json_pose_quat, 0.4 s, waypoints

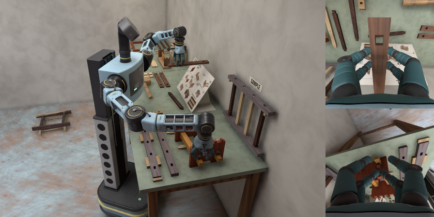R 582 -323 195, -6 21 -98, -96 -29 0, 35, tips 18 -25 131, 19 25 131, -19 8 131, -19 -8 131. L 264 384 341, -1 2 -100, -55 84 2, 29, tips 19 21 130, 19 -24 130, -19 -24 131, -19 21 130. Base. Camera 702 -1229 1010, -28 80 -53, 95 33 0
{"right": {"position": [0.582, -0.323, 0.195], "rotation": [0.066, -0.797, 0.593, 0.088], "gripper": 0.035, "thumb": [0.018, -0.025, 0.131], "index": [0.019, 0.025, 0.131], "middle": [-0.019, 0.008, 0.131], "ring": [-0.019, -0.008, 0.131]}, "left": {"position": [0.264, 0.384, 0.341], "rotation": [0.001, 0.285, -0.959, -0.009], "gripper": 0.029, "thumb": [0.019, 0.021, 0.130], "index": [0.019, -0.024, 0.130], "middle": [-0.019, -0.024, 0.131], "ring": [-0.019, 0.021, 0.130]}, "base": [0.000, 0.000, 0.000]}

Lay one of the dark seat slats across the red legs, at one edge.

{"right": {"rotation": [0.067, -0.797, 0.593, 0.089], "gripper": 0.034, "index": [0.019, 0.026, 0.131], "middle": [-0.019, 0.009, 0.131], "ring": [-0.019, -0.008, 0.132]}, "left": {"position": [0.349, 0.253, 0.338], "rotation": [0.001, 0.019, -1.000, 0.002], "gripper": 0.014, "thumb": [0.018, -0.005, 0.117], "index": [0.019, 0.019, 0.105], "middle": [-0.019, 0.019, 0.106], "ring": [-0.019, -0.018, 0.106]}}
